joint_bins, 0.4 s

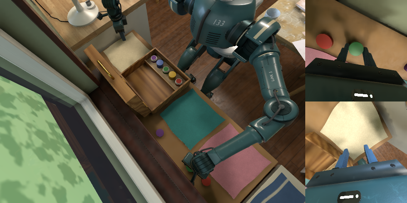R joints 134 70 -126 112 -75 91 -114, 395 -349 156, -1 -1 -100, -48 -87 1, 47. L joints 101 49 -121 64 -77 64 -159, 586 427 21, 16 4 -99, 17 -99 -1, 42. Torso joints 262. Base. Camera 635 324 829, -14 -33 -93, -77 63 -10

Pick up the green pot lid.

128 128 128 128 128 128 128 108 156 142 122 167 121 140 145 76 128 128 128 128
